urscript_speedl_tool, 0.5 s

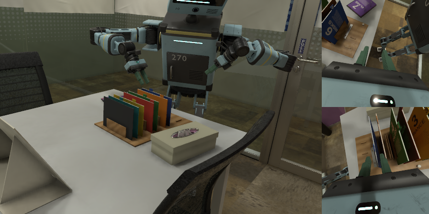R -58 383 1419, 52 73 -45, -69 5 -72, 26. L 281 314 1469, -59 71 38, 54 1 84, 39. Base. Camera 576, 2 34 94, 100 -7 0

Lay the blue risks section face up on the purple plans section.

speedl(in_tool([0.016, -0.002, 0.011, -0.04, -0.01, -0.05]), a=5) # right
rq_move(194) # right
speedl(in_tool([0.000, 0.000, 0.000, 0.00, 0.00, 0.00]), a=5) # left
rq_move(165) # left
set_base([0.000, 0.000, 0.000])
